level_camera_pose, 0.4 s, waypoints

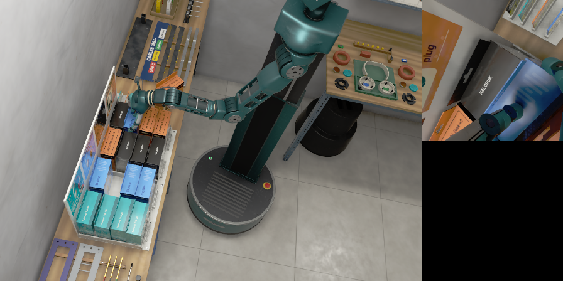R -132 1426 964, -52 85 8, 84 53 -14, 112, tips 0 35 135, 67 39 152, -69 40 151. Base. Camera 1594, 13 85 51, 99 -15 0
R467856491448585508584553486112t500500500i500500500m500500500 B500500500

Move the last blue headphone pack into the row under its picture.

R467850491448585508584553486097t500501500i491495503m508495503
